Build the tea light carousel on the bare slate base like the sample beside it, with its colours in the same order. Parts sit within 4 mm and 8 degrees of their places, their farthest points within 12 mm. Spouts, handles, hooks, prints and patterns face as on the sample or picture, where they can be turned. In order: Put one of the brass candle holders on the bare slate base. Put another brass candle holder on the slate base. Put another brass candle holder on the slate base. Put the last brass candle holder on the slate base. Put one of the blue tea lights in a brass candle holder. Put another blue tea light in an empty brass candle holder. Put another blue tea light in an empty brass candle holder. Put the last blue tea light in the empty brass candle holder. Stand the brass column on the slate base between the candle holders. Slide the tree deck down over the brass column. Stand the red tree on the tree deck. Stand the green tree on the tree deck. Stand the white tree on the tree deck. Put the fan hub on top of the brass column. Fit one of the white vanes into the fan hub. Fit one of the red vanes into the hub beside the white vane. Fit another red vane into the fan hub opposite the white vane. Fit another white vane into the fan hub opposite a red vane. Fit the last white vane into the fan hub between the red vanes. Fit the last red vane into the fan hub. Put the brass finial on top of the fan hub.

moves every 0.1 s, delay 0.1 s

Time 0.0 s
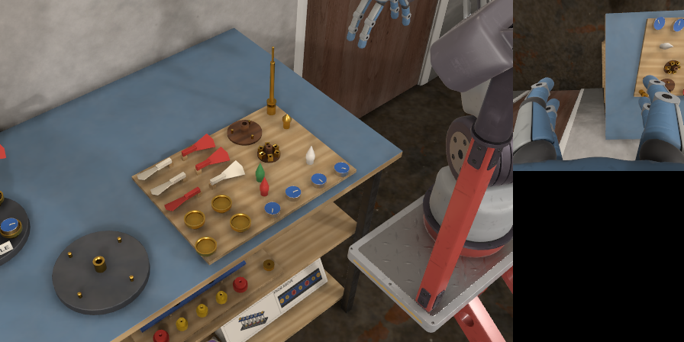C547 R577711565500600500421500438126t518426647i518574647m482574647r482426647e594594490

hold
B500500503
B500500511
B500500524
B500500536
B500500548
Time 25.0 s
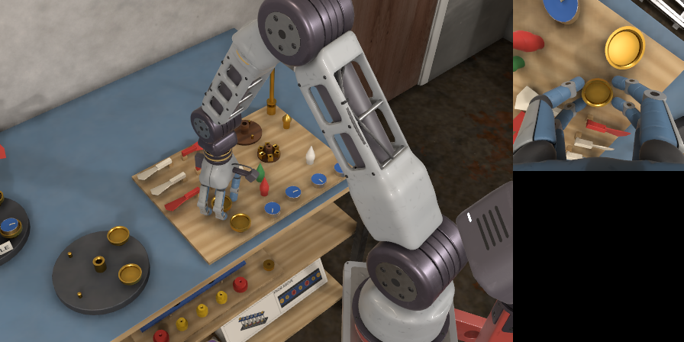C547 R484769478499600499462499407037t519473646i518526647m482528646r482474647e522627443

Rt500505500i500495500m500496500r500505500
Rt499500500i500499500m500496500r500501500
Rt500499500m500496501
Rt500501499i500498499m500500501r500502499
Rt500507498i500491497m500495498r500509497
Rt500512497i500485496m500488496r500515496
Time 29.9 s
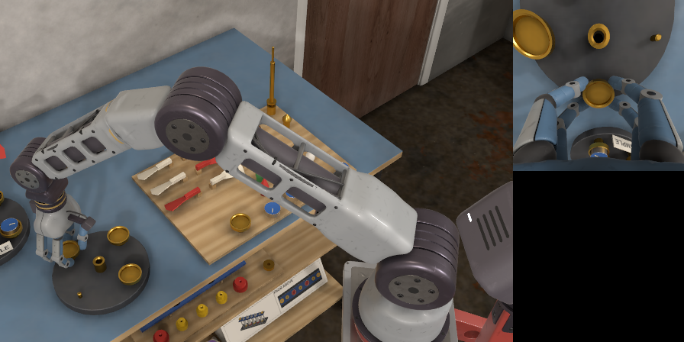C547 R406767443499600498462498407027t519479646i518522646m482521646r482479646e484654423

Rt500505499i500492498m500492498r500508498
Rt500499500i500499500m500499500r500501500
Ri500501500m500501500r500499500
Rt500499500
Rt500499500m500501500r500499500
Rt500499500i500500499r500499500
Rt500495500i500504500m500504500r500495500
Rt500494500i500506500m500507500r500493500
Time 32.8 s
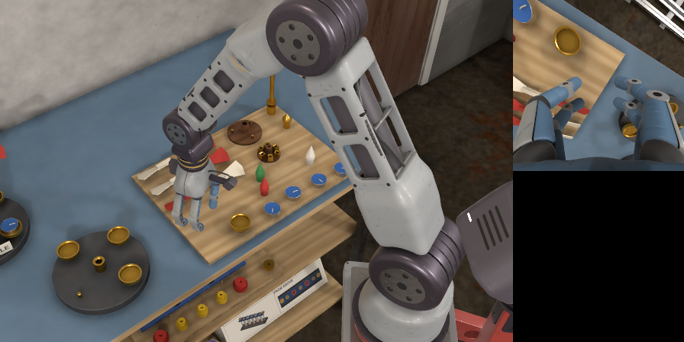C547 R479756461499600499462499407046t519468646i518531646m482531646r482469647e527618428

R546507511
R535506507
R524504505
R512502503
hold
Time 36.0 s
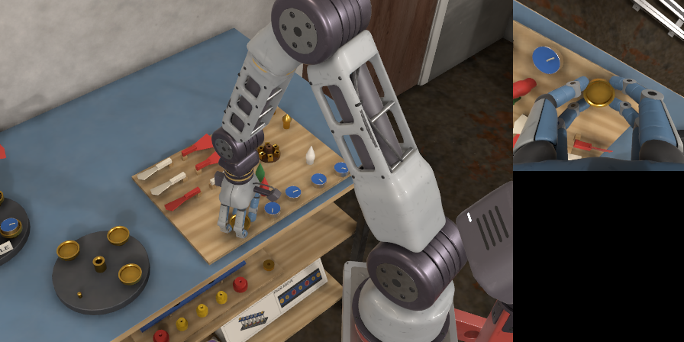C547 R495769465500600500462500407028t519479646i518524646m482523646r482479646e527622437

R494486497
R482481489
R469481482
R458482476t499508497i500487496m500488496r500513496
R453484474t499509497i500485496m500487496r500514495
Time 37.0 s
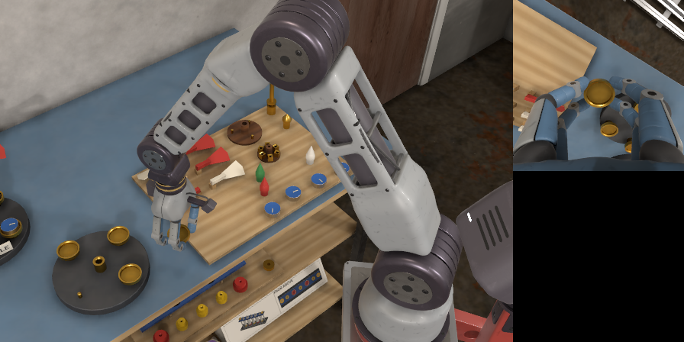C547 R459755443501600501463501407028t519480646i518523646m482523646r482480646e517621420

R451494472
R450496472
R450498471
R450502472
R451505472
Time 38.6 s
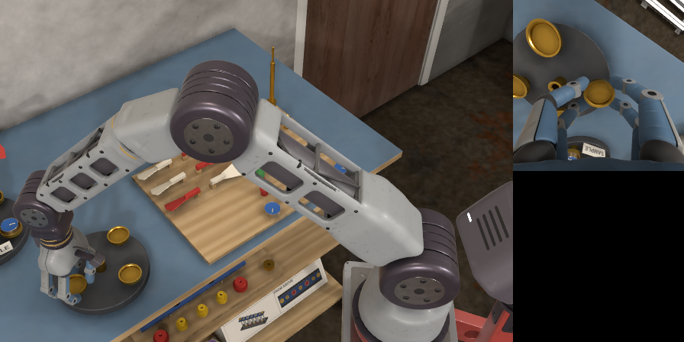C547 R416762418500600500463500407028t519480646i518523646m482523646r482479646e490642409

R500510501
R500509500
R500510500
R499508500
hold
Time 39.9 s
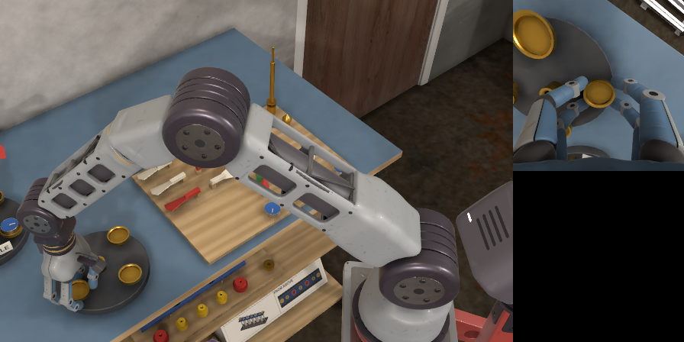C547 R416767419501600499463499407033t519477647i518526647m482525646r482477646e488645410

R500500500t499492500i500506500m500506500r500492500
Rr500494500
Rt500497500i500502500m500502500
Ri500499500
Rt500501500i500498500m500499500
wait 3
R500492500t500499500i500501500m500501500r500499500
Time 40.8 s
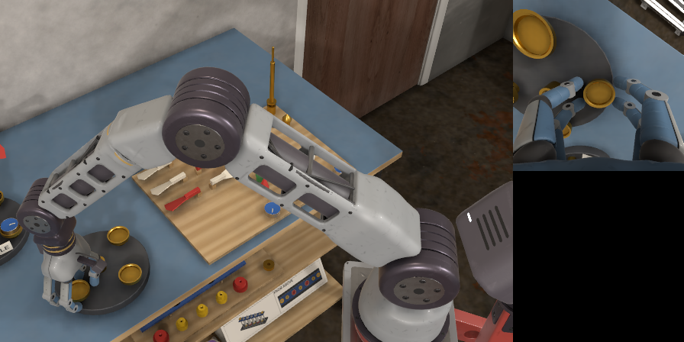C547 R416767419501600499463499407043t518470647i518530647m482529646r482471647e488645410

R502484501500501500500
R512476507500507500500
R525474514500514500500r500499500
R537473520500520500500
R542477523500523500500
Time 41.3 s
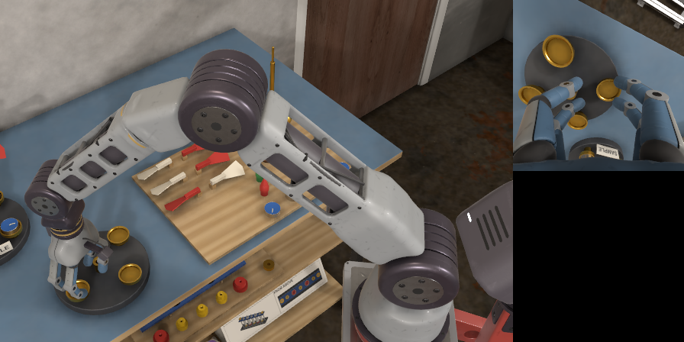C547 R424756423500600498448499415045t518470647i518531647m482530646r482469647e497635411

R546485526500525499500
R548492527500526499500
R549498527501527499500
R549500526501527500500
R548503526500527500500
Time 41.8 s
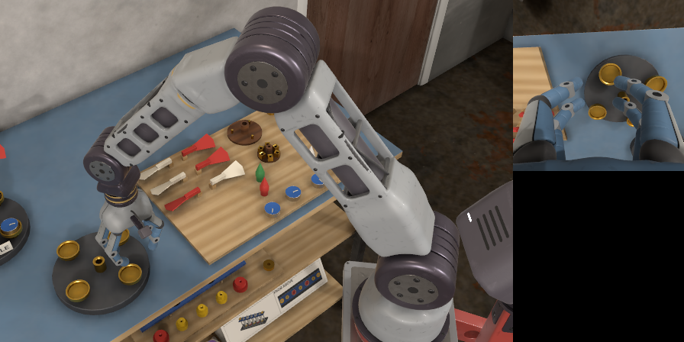C547 R448752437500600499415499447045t518470647i518531647m482530646r482469647e513623417

R548504527500527500500
R548505527500526499500
R549505527501526499500
R549506527501527499500
R548506527501527500500
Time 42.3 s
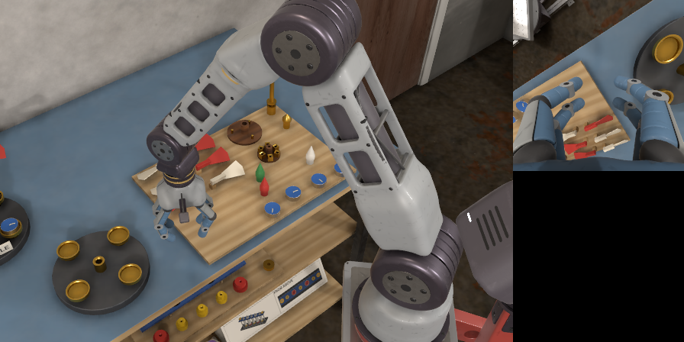C547 R473755451499600499400499491045t518470647i518531647m482530646r482469647e525618423

R548506527500527500500
R548505527500527499500
R548506526500526499500
R547507526501526499500
R544507524501524500500
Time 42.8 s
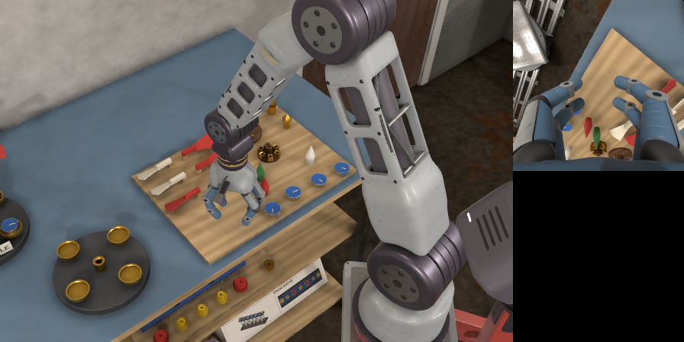C547 R497758465499600499407499538045t518470647i518531647m482530646r482469647e535616430

R539507522500522499500
R529505516500516499500
R519504511500511499500
R509502505
hold
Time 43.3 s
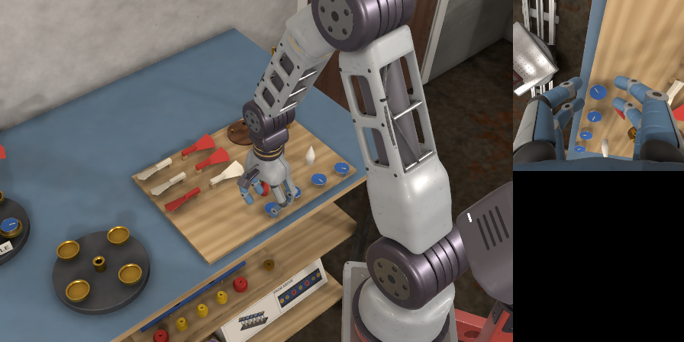C547 R511760473500600499420500560045t518470647i518531647m482530646r482469647e541616436

R500500500501500500500
hold
hold
R500506500
R500512501
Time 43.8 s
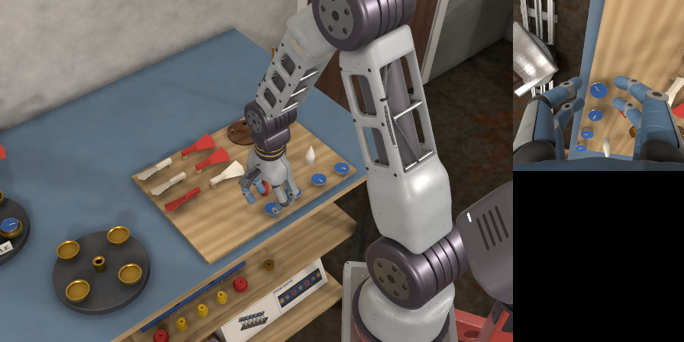C547 R511761473499600500420499560045t518470647i518531647m482530646r482469647e540616436

R500518501
R501520501
R501519500
R500514500
R500508500
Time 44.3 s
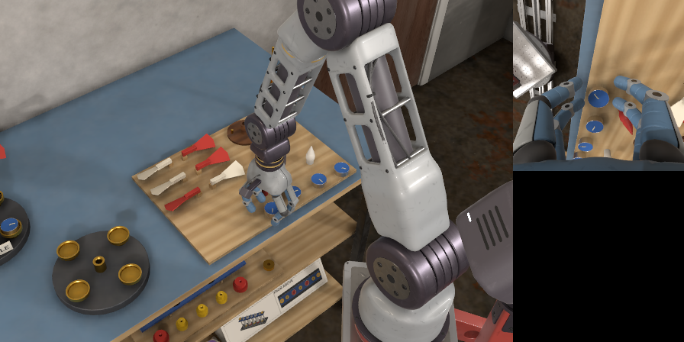C547 R511770473500600500420500560045t518470647i518531647m482530646r482469647e535621443

R500503500
hold
hold
Rm500498501r500502501
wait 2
Rm500498501r500502501
Rm500498501r500502501
Rm500498501r500502501
Rm500498501r500502501
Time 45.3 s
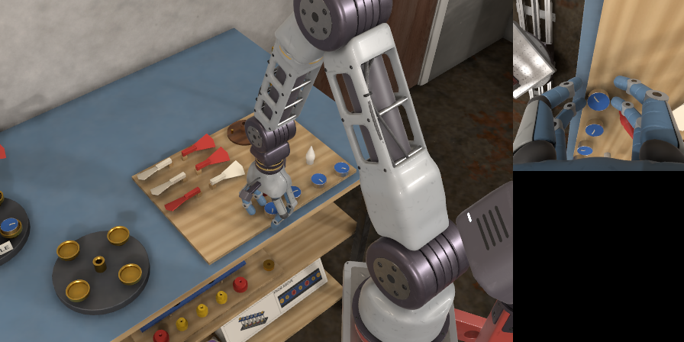C547 R511771473500600500420500560045t518470647i518531647m482527648r482473649e535621443

Rm500498501r500503501
Rm500498501r500503500
Rm500497500r500504500
Rm500496500r500504500
Rm500496500r500504500
Rm500496500r500505499
R499496500500499500500
R498490499500498500500m500496499
R489483497500492500500
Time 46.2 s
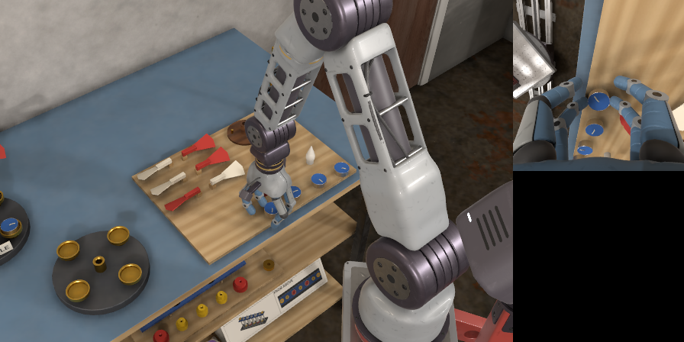C547 R511770473500600500420500560045t518470647i518531647m482525650r482476649e536620442

R475480494500482500500
R462480491500472500500
R455482489500466500500
R452485489500464500500
R451488488500464500500
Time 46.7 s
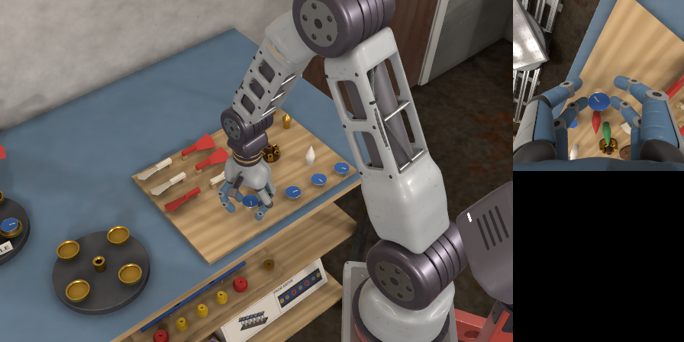C547 R495760469500600500403500522045t518469647i518531647m482525649r482476649e532618433

R451491488500463500500
R451493488500463500500
R451494489499464500500
R451494488499464500500
R451495488500463500500
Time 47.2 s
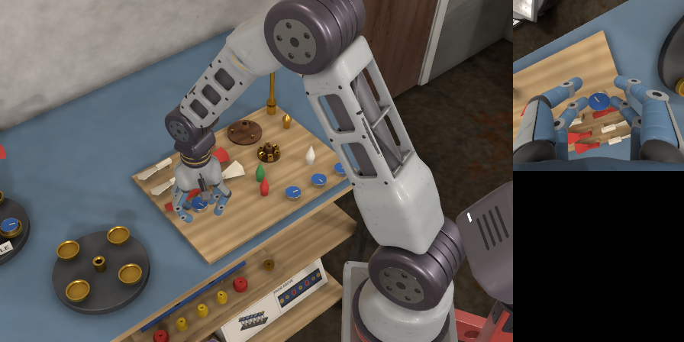C547 R470756463500600500409500459045t518469647i518531647m482525649r482476649e521622429

R451496488500463501500
R451498489500464501500
R451499488499464500500
R453502488500465500500
R457505490500468500500
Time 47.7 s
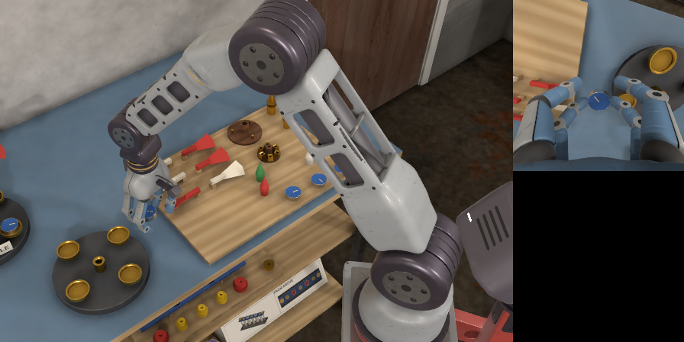C547 R445754456500600500452500413045t518469647i518531647m482525649r482476649e508630426

R465505492500474501500
R475504494499481501500
R486502496500489501500
hold
R499500500500499500500
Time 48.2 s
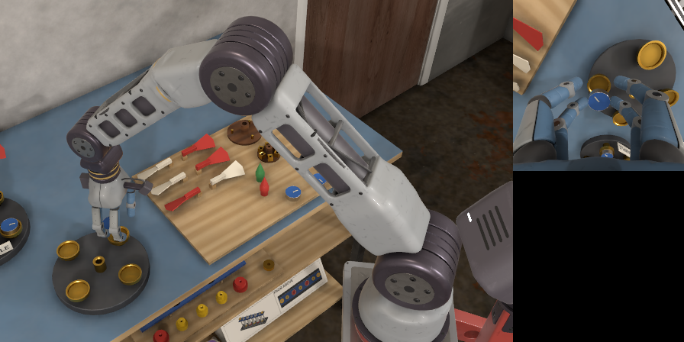C547 R431756453500600500485500401045t518469647i518531647m482525649r482476649e501635425

hold
hold
R506505499500501502500
R511510499499501503500
R511512499
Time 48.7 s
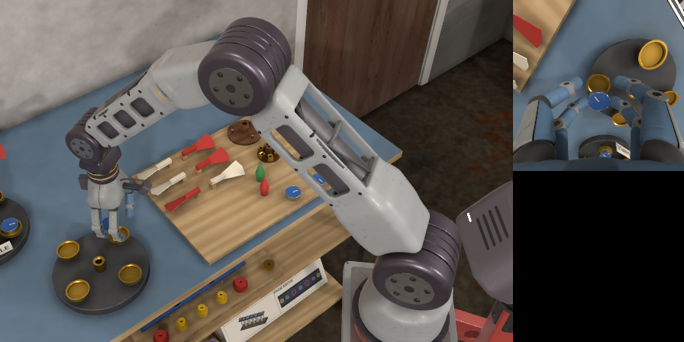C547 R433758452499600500485499401045t518469647i518531647m482525649r482476649e502634426

R506512500
R502511500
R501509500
R500505500
hold
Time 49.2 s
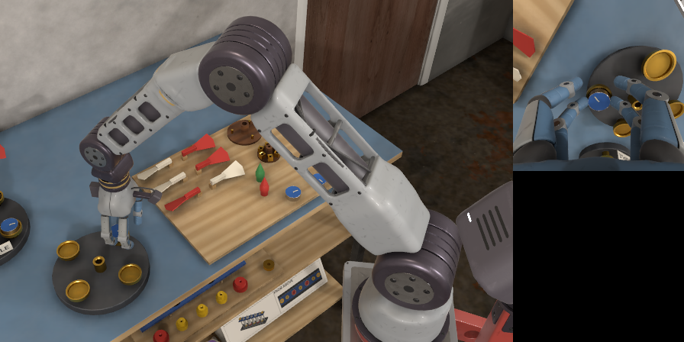C547 R435763452497600499485498401045t518469647i518531647m482525649r482476649e501636427

hold
Rm500504500r500496500
hold
Rm500504500r500496500
Rm500503500r500496500
Rm500501499r500498499
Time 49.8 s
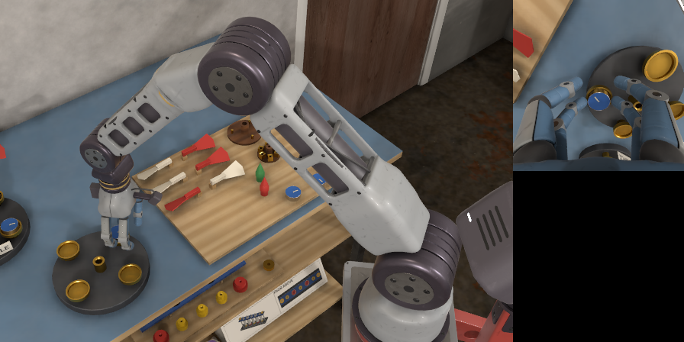C547 R435763452497600499485499401045t518469647i518531647m482530649r482471649e501636427

Rm500502499r500498499
Rm500502499r500498499
hold
Rm500502499r500498499
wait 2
Rm500499499r500500499
hold
R500496500
R500489500
R509482503500501500500
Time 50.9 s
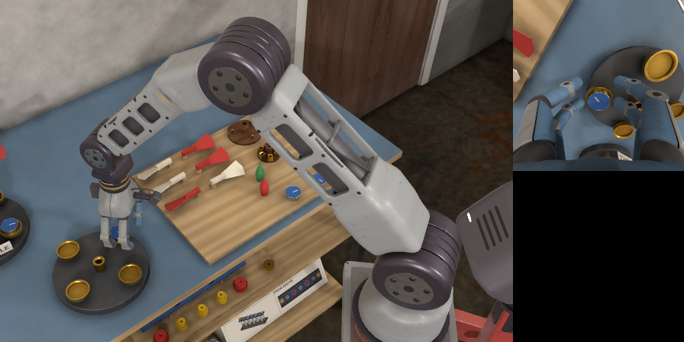C547 R435762452498600499485498401045t518469647i518531647m482531647r482469647e501635426

R525481508500503500500
R540483513500506500500
R548487516500507500500
R551490518500508500500
R553493518500508499500
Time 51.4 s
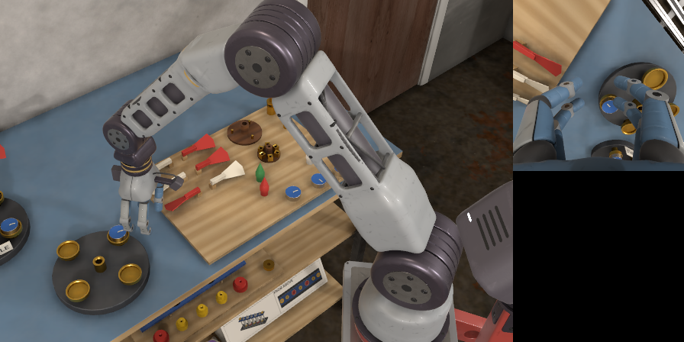C547 R451754458497600499477498403045t518469647i518531647m482531647r482469647e515625428

R553495518500508499500
R553497518500508499500
R553498518500508499500
R553499518500508499500
R553500518500508499500
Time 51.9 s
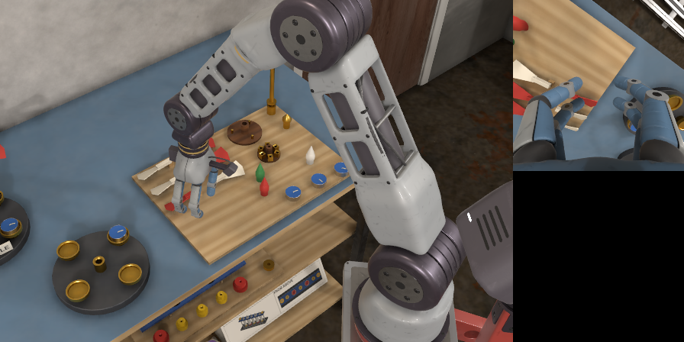C547 R478752467497600499463498407045t518469647i518531647m482531647r482469647e531617430

R553500518500508499500
R553501518501508499500
R553502519501508499500
R553505518500508499500
R552508518500508499500
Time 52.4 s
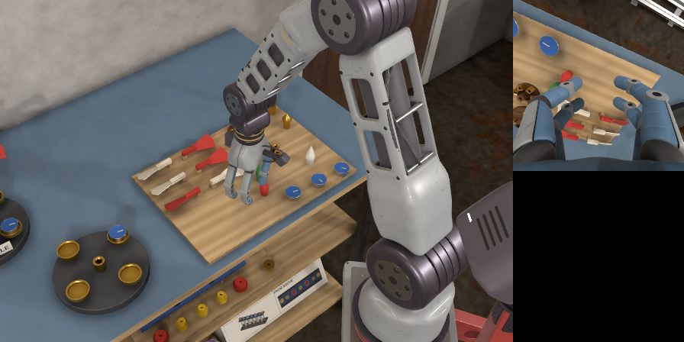C547 R505753477498600500450499413045t518469647i518531647m482531647r482469647e543614433

R549512517500507499500
R543516515500506499500
R534516512500505499500
R524512508500504499500
R514508505
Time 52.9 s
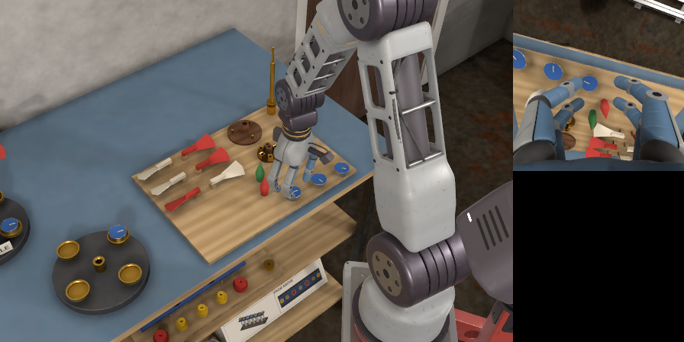C547 R527759485498600500441499419045t518469647i518531647m482531647r482469647e550616441

R506503502501501499500
hold
hold
hold
R499506501
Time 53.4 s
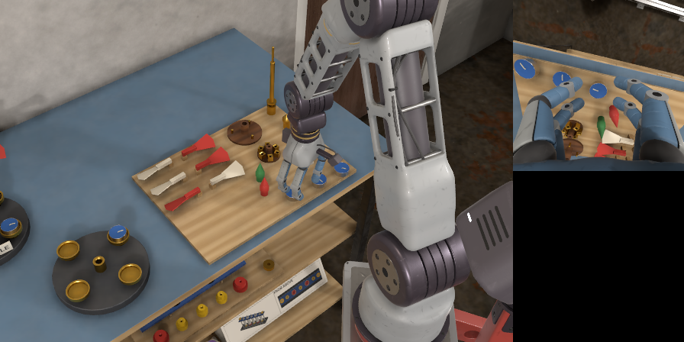C547 R529760486499600500440500420045t518469647i518531647m482531647r482469647e550616442

R499512501
R499519501499500500500
R500520501
R500519501
R500514500
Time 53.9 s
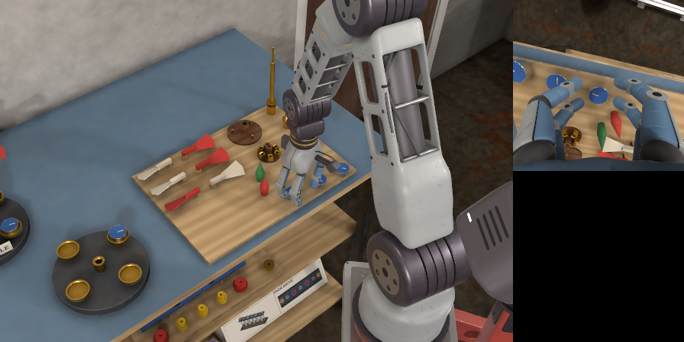C547 R529768486499600500440499420045t518469647i518531647m482531647r482469647e547621449

hold
R500502500
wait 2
Rm500498501r500502501
hold
Rm500498501r500502501
Rm500498501r500502501
Rm500498501r500502501
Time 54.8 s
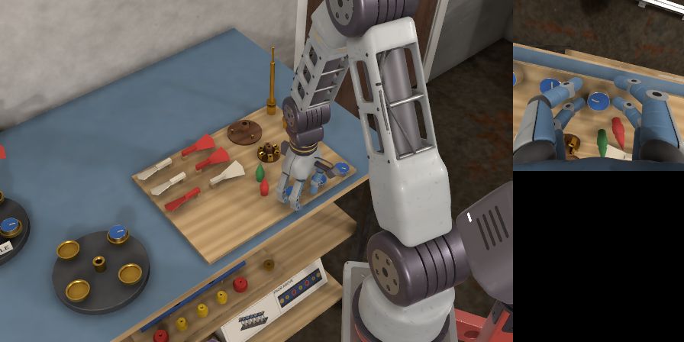C547 R529771486499600500440499420045t518469647i518531647m482528648r482471648e546622451

Rm500498501r500502501
Rm500497501r500502501
Rm500497500r500503501
Rm500496500r500503500
Rm500496500r500504500
Rm500496500r500505500
Rm500495500
Rm500495499
R500497499r500504499
